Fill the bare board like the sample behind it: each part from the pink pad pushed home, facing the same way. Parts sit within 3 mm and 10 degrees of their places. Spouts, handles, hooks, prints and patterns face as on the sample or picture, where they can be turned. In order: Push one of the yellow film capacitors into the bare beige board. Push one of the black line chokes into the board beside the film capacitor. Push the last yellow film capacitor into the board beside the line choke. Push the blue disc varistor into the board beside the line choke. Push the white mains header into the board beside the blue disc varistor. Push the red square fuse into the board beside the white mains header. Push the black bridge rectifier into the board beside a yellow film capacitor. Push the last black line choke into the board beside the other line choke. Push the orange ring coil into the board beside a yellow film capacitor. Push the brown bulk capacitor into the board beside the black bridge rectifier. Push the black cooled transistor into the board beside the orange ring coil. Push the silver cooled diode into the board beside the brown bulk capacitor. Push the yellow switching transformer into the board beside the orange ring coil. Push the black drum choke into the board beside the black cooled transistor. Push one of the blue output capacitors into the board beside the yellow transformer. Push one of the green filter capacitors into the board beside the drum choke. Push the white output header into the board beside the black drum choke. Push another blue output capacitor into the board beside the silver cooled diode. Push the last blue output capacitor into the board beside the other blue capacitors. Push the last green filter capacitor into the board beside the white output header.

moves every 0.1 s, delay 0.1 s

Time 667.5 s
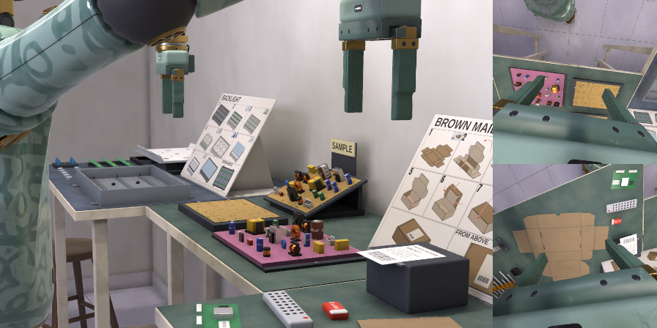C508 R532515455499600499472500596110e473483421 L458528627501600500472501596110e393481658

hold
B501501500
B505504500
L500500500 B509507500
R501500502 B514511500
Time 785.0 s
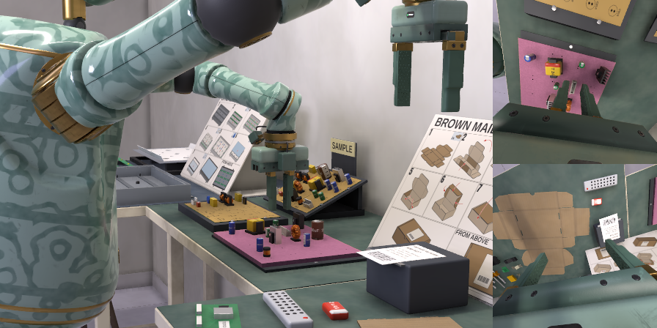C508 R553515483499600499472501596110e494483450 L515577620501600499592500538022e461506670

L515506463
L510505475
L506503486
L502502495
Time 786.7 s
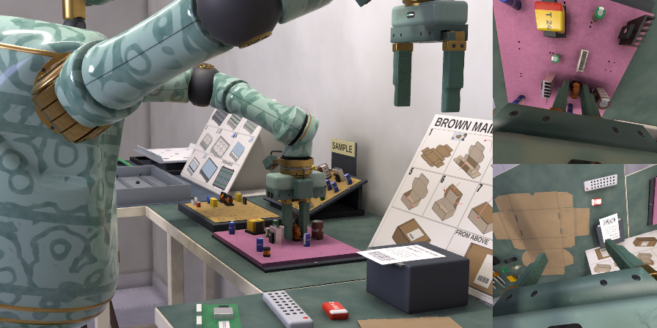C508 R553515483499600499472500596110e494483449 L521588605501600499593500537022e472512656

hold
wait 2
L499499500
L499497500
L500495500
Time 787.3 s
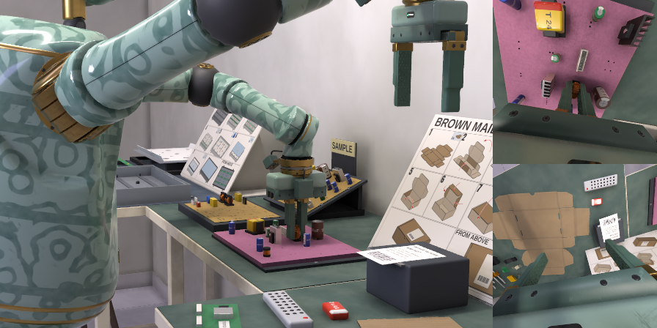C508 R553515483499600499472500596110e494483449 L521587605501600499593500537011e472512656

L500493500
L499494500
hold
hold
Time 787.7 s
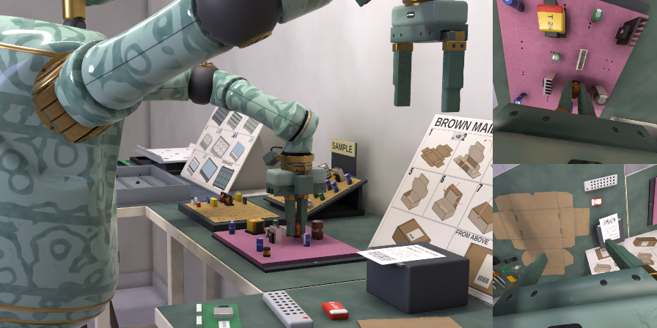C508 R553515483499600499472500596110e494483449 L521585605501600499593500537011e472511656

hold
L498494503
L495486509
L488477520
L481474530
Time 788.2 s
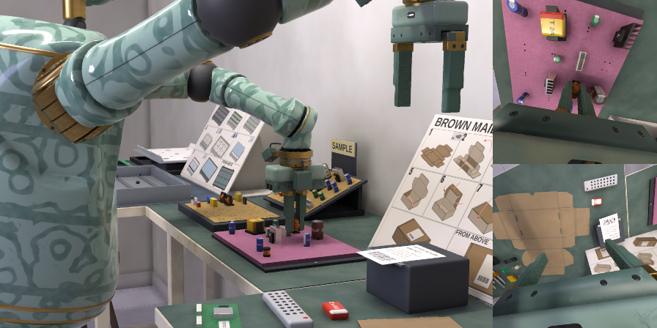C508 R553515483499600499472500596110e494483449 L519582608501600499593499537011e469508661

L476479539
L473488546
L471496548
L470499548
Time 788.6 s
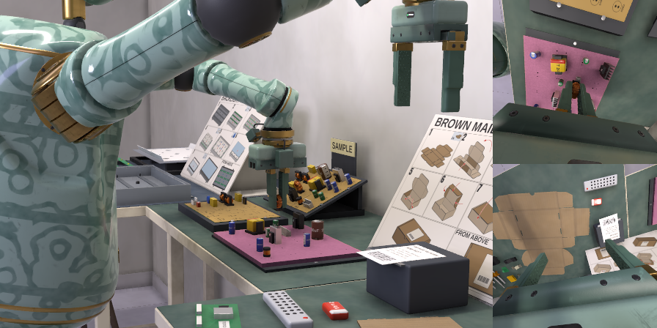C508 R553515483499600499472500596110e494483449 L511574623502600499593499537011e459504672

L470500548
L471500549
L471500548
L471501548
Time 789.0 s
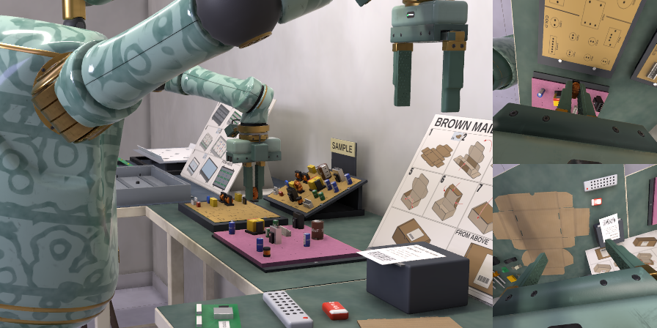C508 R553515484499600499472500596110e494483449 L498574645502600499593499537011e435506687

L471503548
L471506547
L473513545
L477518539
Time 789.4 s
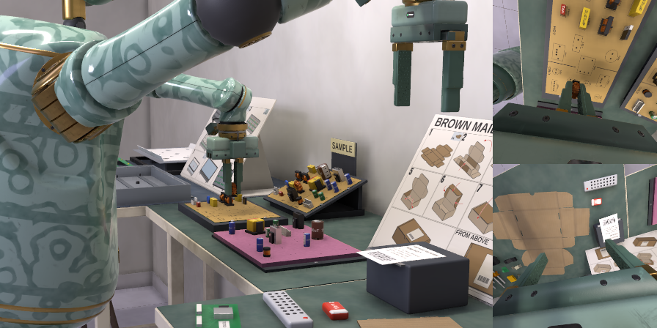C508 R553515483499600499472500596110e494483449 L486576666501600499593499537011e417510692

L484517527
L490512516
L495507507
L498502502
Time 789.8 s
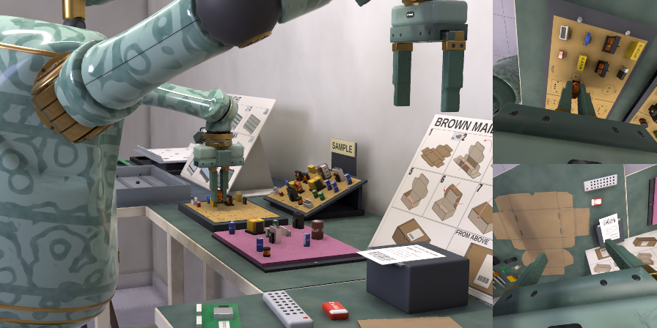C508 R553515484499600499472500596110e494483449 L480583676501600500593499537011e410512693

hold
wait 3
L500501499
L500503499
L500504500
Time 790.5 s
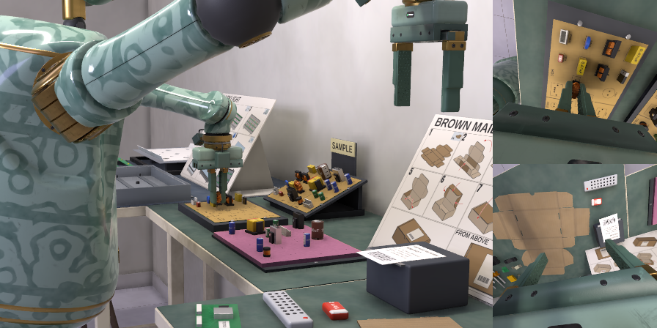C508 R553515484499600499472500596110e494483449 L480583676501600500593499537011e411512693

L500504500
L499505500
L499507500
L499508500
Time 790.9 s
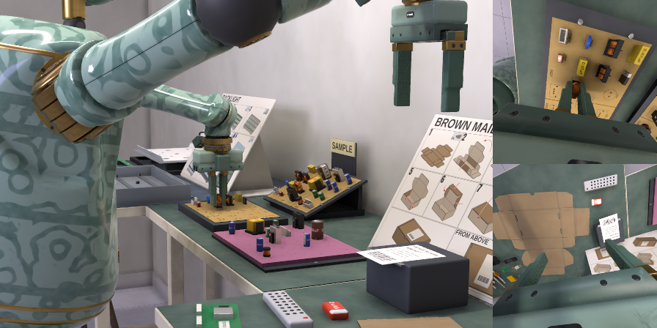C508 R553515483499600499472500596110e494483449 L480585676502600500593499537011e411512693

L499509500
hold
hold
L499509500
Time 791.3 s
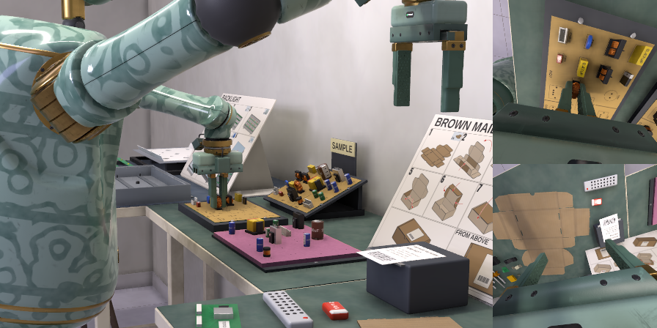C508 R553515483499600499472500596110e494483449 L480586676502600500593498537011e411513693

L499511500
L499507500
L499502500
L499501500
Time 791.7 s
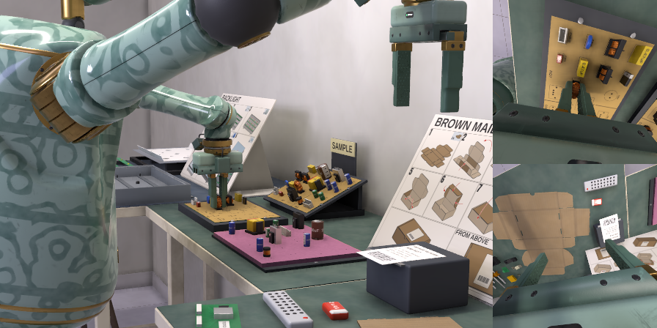C508 R553515483499600499472500596110e494483449 L480586676502600500593499537011e411513693

L499500500499500500510
L499500500499500500506
L500500500500500500500
hold
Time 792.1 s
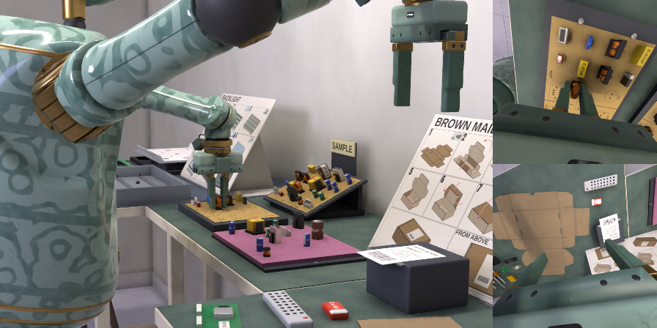C508 R553515483499600499472500596110e494483449 L480586676501600499593499537017e411513693

L500498500
L499494500
L499487500
L500480499e499493500
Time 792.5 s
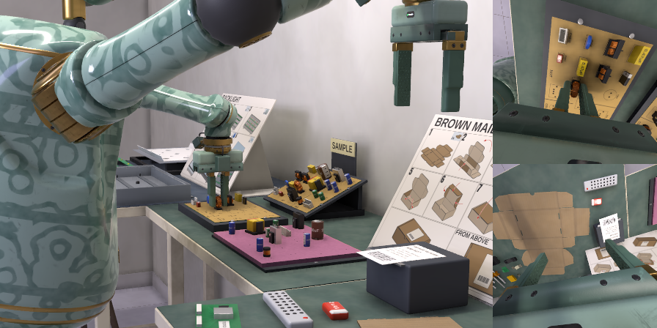C508 R553515484499600499472500596110e494483449 L480583676501600500593499537017e410512693

L501476498500499500500e500490500
L506482492500495500500
L512491484500489500516
L521497473500482500500
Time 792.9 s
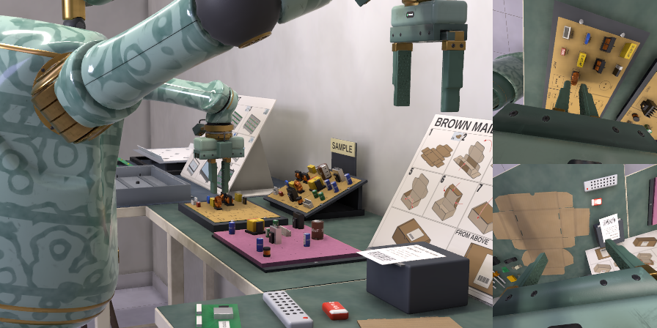C508 R553515484499600499472500596110e494483449 L482576673501600500590499545033e413509692

L528498464500476500500
L533499458500472500500
L535499456500470500500
L535500456500469500500
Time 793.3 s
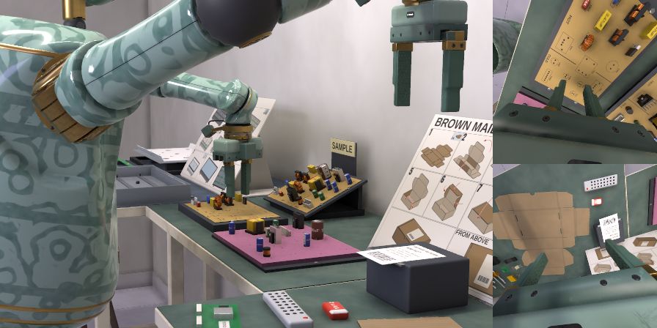C508 R553515484499600499472501596110e494483449 L494576658501600500570500571033e426507690

L534500456500469500500
L534499456500470500500
L534499456500470499500e544489470
L535499455500469499500e544490465
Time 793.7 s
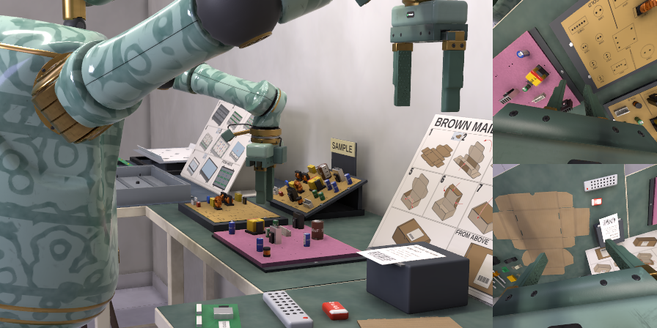C508 R553515484499600499472501596110e494483450 L508576640500600500533500595033e447504680

L535499456500470499500e540493463
L535499456499470499500e537494460
L534499457499470498500
L529501463500474498500
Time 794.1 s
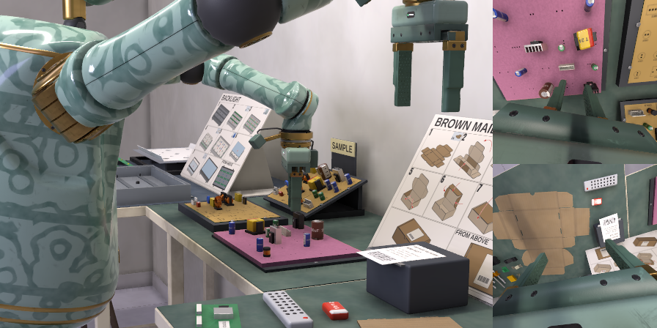C508 R553515483499600499472501596110e494483449 L523576621500600499489501599033e465500664

L523504469500479499500
L515505481500487499500
L508504491499494499500
L502503497
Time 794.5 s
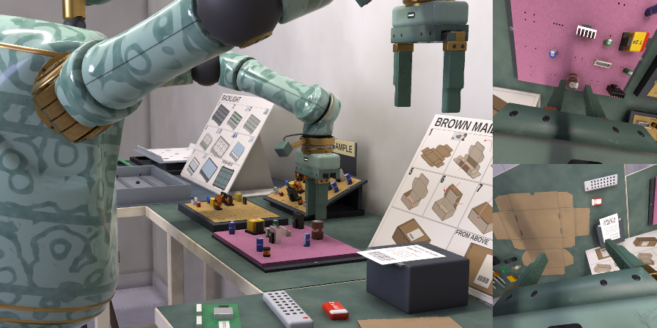C508 R553515483499600499472500596110e494483449 L532578609501600500464501593033e475501650

L500501500500499500500
hold
hold
L500506500498501499500
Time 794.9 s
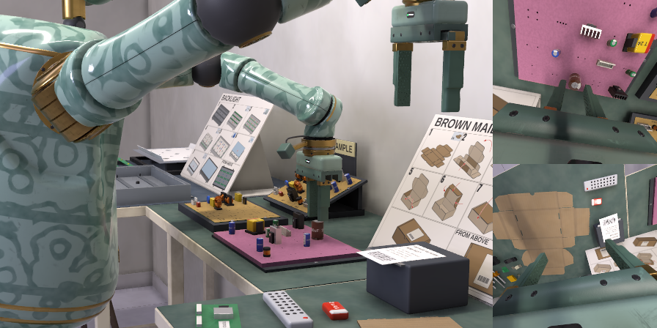C508 R553515483499600499472500596110e494483449 L532579609500600499462501593033e475501649

L500512499496501498500
L500515499496500498500
L500514499497500498500
L500510500498500499500
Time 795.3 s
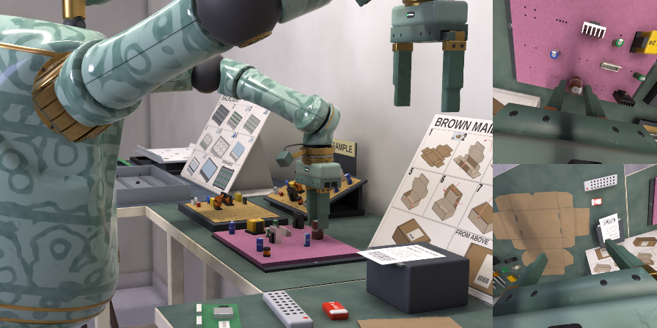C508 R553515484499600499472500596110e494483449 L532584609503600494463507593033e475506651

L499506500498500499500
hold
hold
hold
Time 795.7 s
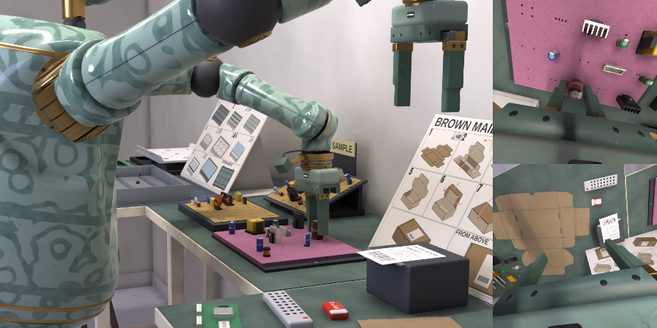C508 R553515484499600499472500596110e494483449 L532586609504600492463509592033e474507652

L500499500500500500466
hold
hold
hold
L500499499
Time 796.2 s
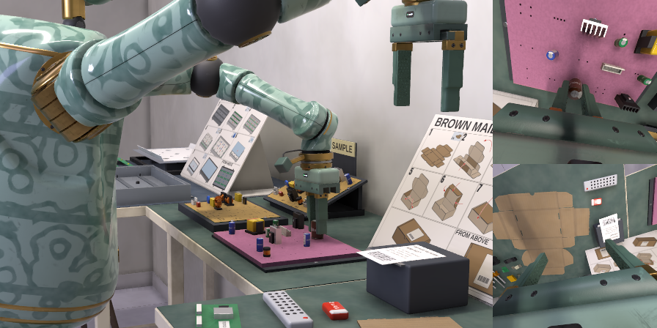C508 R553515484499600499472500596110e494483449 L532586609503600493463508593023e474507652

L500497499
L500495498
L500492498
L500491498
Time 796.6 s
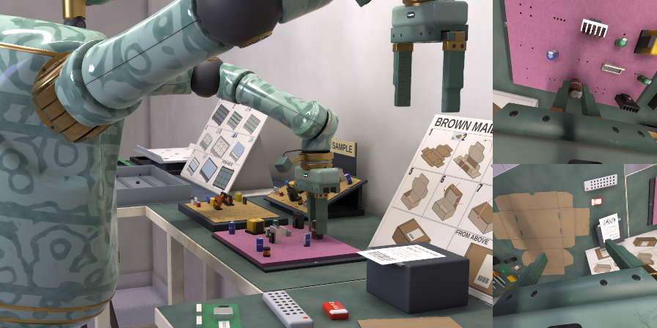C508 R553515484499600499472500596110e494483449 L532586609503600493463508593023e474507652

hold
hold
L500489498
L500488498
L500487498
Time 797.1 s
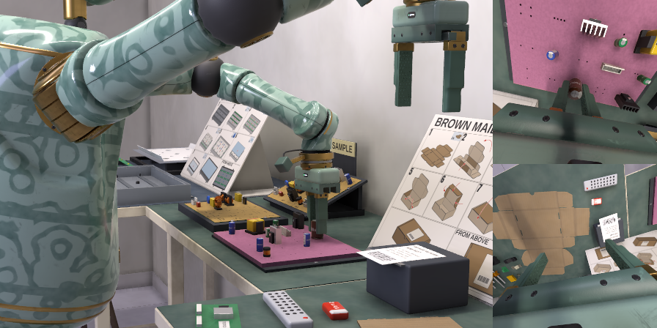C508 R554515484499600499472500596110e494483449 L532586609503600493463508593023e474506652

L500486498
hold
hold
hold
L500486498
hold
hold
L500486498
hold
hold
L500486498
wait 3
L500486498
hold
hold
L500486498
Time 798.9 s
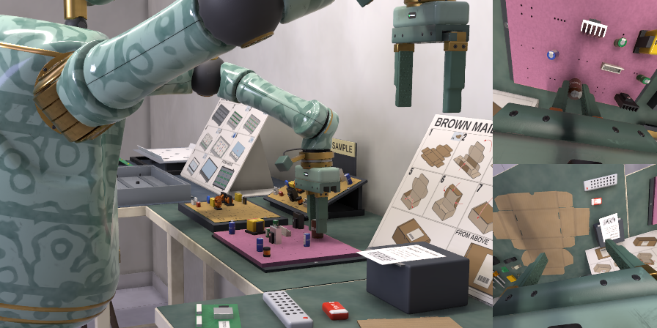C508 R554515484499600499472500596110e494483449 L532585609503600493463508593023e474506652

hold
hold
L500486498
hold
hold
L500486498
hold
hold
L500486498
hold
hold
L500486498
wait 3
L500486498
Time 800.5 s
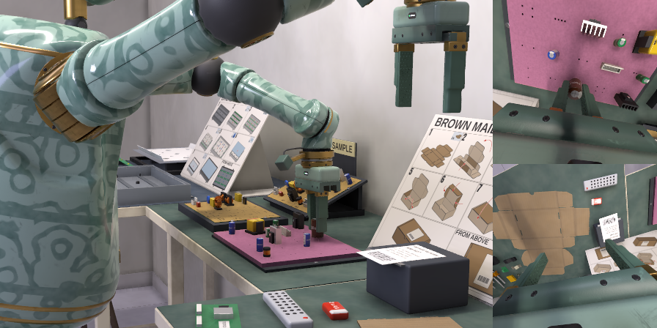C508 R553515484499600499472500596110e494483449 L533582608504600492463509592023e474505652

hold
L499501501
hold
hold
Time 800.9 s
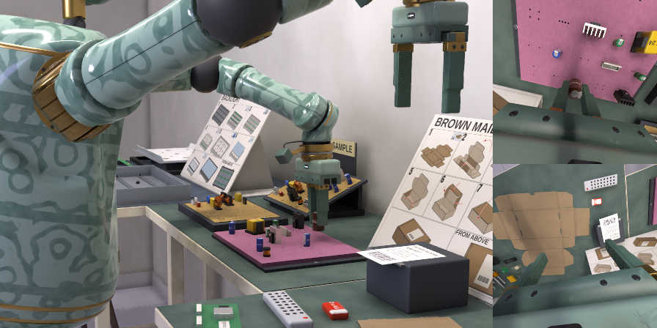C508 R553515484499600499472500596110e494483449 L533581609504600492463509592023e474504653

hold
hold
hold
hold
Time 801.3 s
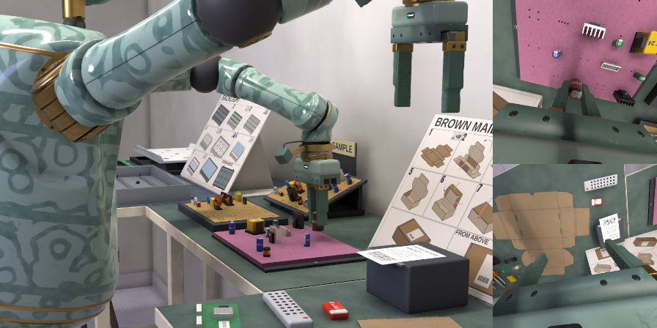C508 R553515484499600499472500596110e494483449 L532581609504600492463509592023e474504653

L499498500
hold
hold
hold
L498496503500505500500
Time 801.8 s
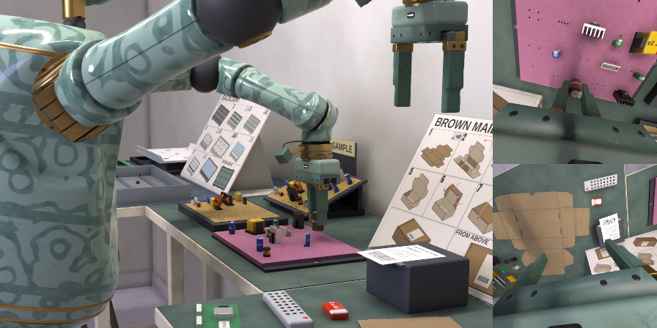C508 R553515484499600499472500596110e494483449 L532581609504600492463509592023e474504653

L495493508500511501500
L491488517501521501500
L487484526501531501500
L483483533501540501500
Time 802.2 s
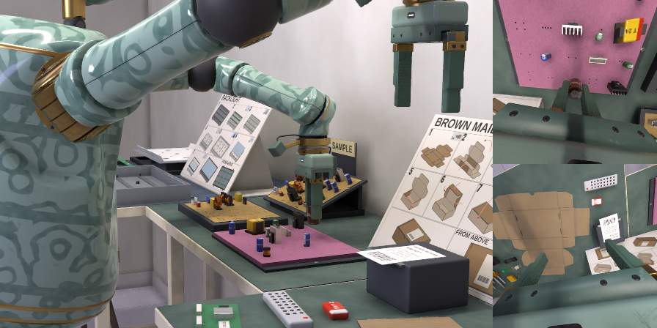C508 R553515483499600499472500596110e494483449 L530578614502600493484507598023e472504656

L481485537501545501500
L481490538501547501500e478502526
L481494538501547501500e478504524
L481497538501547500500e478507523
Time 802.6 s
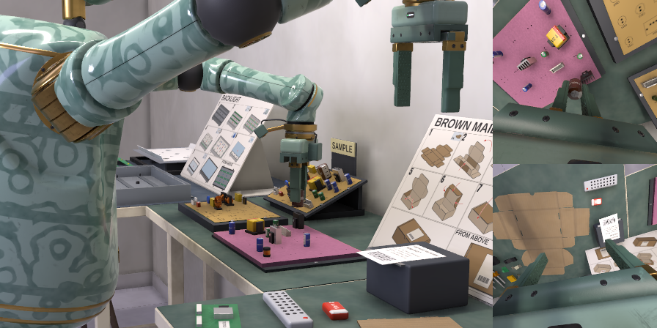C508 R553515484499600499472500596110e494483449 L523573629498600495548506588023e463504667

L481499538501547500500
L481500538501547500500
L482500538500548500500
L482500538500548500500
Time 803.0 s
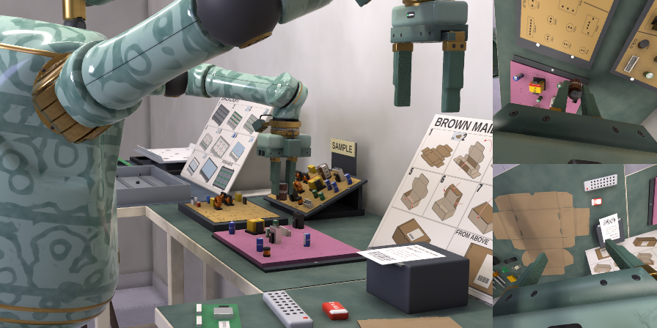C508 R553515484499600499472500596110e494483449 L515572645496600499592504538023e454508677

L482500538500548499500
L482502538500548499500
L482505537500547499500
L482509537499546499500
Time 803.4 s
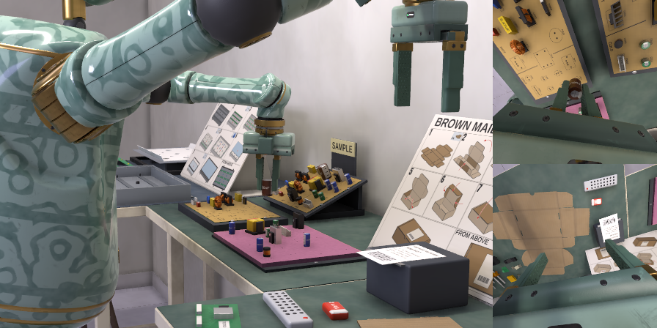C508 R553515484499600499472500596110e494483449 L508573661498600501595502470023e442513684

L482513536499547499500e472509511
L484514533499544499500
L486514530499539499500
L489511522499528499500
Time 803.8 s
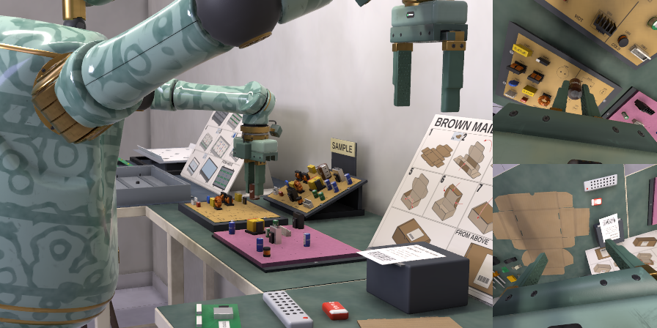C508 R553515484499600499472500596110e494483449 L500579678500600500552500415023e429519689

L493506513499517500500
L497502506500509500500
hold
hold
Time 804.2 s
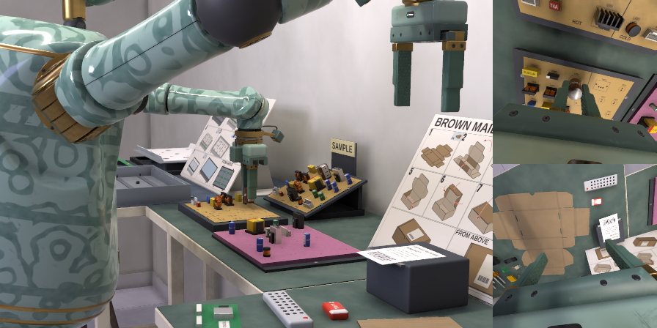C508 R553515483499600499472500596110e494483449 L498581682501600500538500407023e426520690

hold
L499501500500499499500
L499504500
L499505500
L500504500
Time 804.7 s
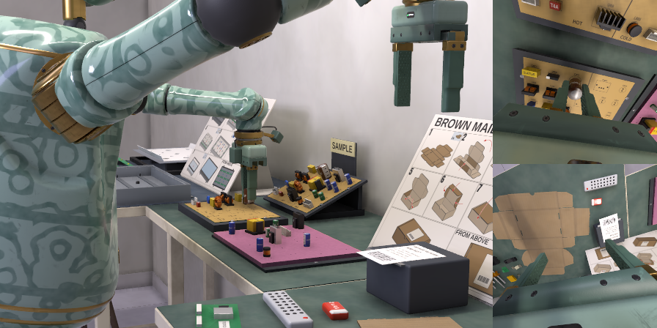C508 R553515484499600499472500596110e494483449 L498582682502600500538499408023e426520690

L500505500
L500507500
L500508500
L500508500
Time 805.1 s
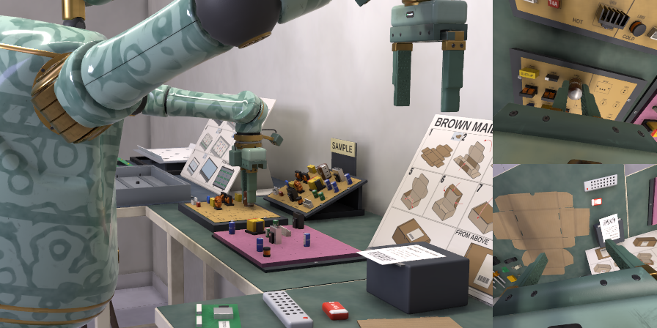C508 R553515483499600499472500596110e494483449 L498584682502600500538499408023e426521690

L500507500
L500507500500499500500
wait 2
L500509500500500500500
L500511500
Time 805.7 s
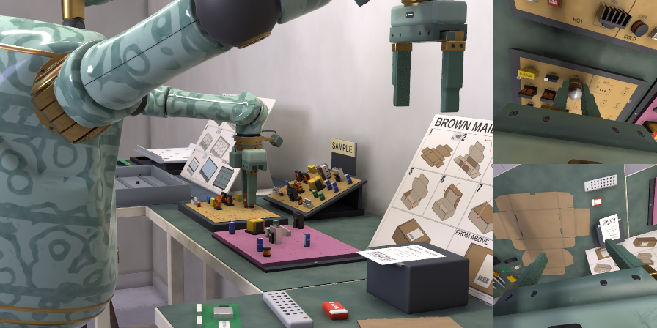C508 R553515483499600499472500596110e494483450 L498584682502600500539500408023e426521689

L500507501
L500502501
L500501500
L500500500500500500510
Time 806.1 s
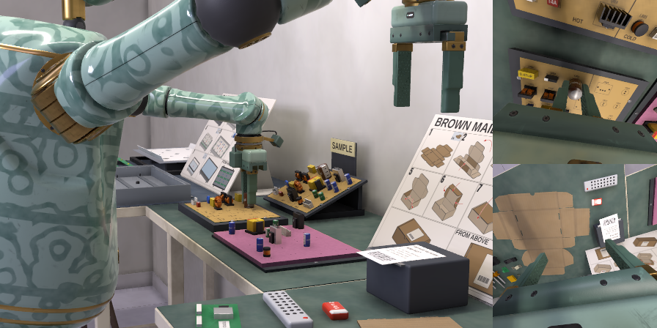C508 R553515483499600499472500596110e494483449 L498584682501600500539500408023e426521689

L500500500500500499506
hold
hold
L499498500
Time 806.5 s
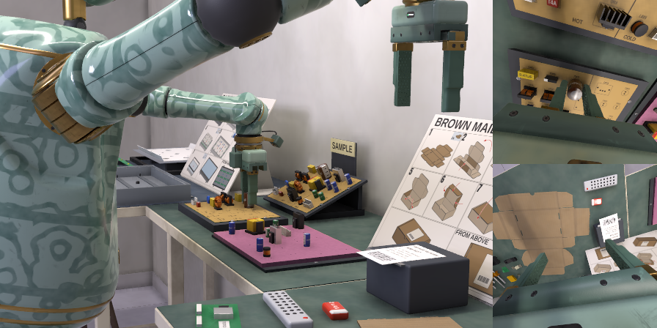C508 R553515483499600499472500596110e494483449 L498584682502600500539499408029e426521690

L499494500
L500488500
L500482500
L500479499
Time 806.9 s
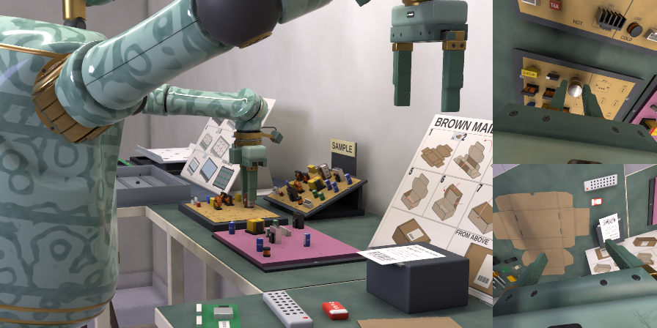C508 R553515484499600499472500596110e494483449 L498581682502600500539499408029e426520690

L501484497
L504492492500500501510
L510498480
L517500468
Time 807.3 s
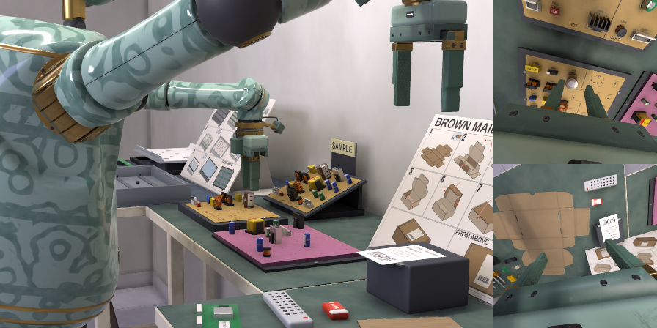C508 R553515484499600499472500596110e494483449 L500576678501600500539500408039e428518689

L522500458
L525499453e534498486
L526499450500501500500
L526499450
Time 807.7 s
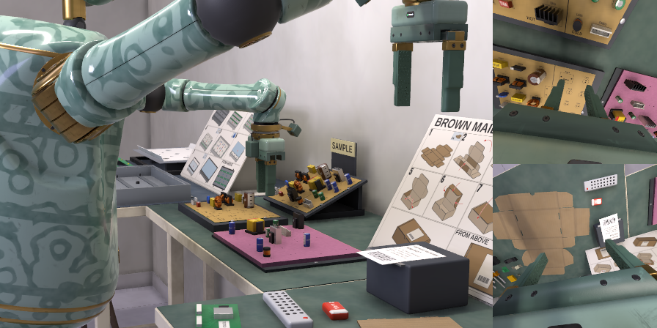C508 R553515484499600499472501596110e494483449 L509576661501600500538500408039e438518685

L526500451
L526500451
L522503458
L517507467500501499500
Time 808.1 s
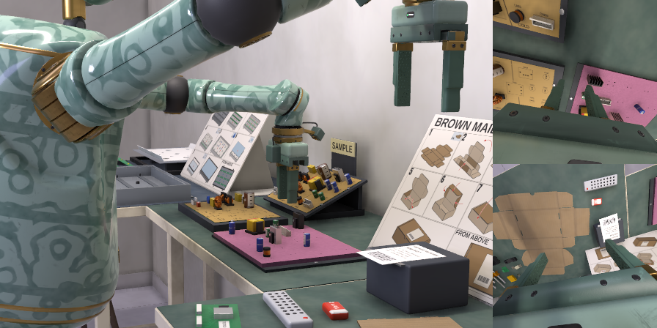C508 R553515484499600499472501596110e494483449 L520576641501600500538500407039e454518676

L510509481
L504508491
L501504497499500500500
hold
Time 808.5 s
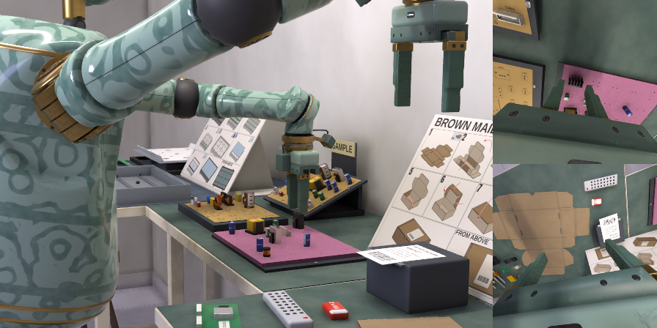C508 R553515484499600499472500596110e494483449 L524579633501600500537499407039e460521670

hold
hold
L499505501
L499511500500499500500
L500514500
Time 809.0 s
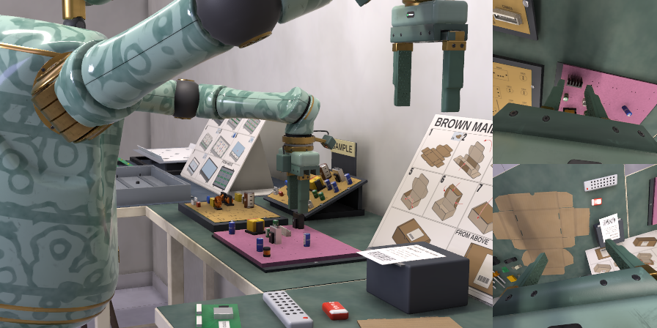C508 R553515483499600499472500596110e494483449 L524580633501600499537499407039e461521669

L500513500
L499510500
L499505500
hold
